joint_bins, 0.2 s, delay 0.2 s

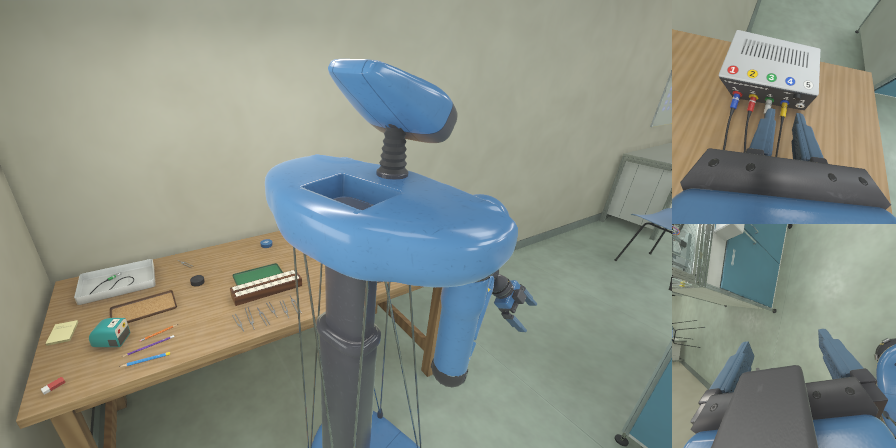R joints -10 -7 142 -40 -106 81, 418 -295 978, 43 -55 -72, -89 -11 -44, 94. L joints 33 35 77 33 -80 134, 691 470 953, 68 -19 -70, -27 -96 0, 26. Torso joints 641. Base. Camera -673 -513 1763, 63 64 -44, 71 -70 0

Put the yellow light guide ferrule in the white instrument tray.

128 128 128 128 128 128 255 123 131 104 129 148 120 72 128 128 128 128
